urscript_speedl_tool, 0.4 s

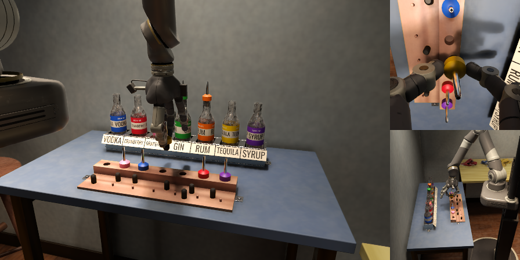R -80 262 736, 2 100 5, 23 -5 97, 26, tips 0 -26 175, 30 98 175, 0 24 177, -30 96 175. Camera 406, 0 31 95, 100 -1 0

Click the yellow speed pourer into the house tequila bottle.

speedl(in_tool([-0.088, 0.087, -0.200, 0.00, 0.00, 0.00]), a=5)
rq_move(235)
set_thumb([0.000, 0.000, 0.000])
set_index([0.000, 0.000, 0.000])
set_middle([0.000, 0.000, 0.000])
set_ring([0.000, 0.000, 0.000])
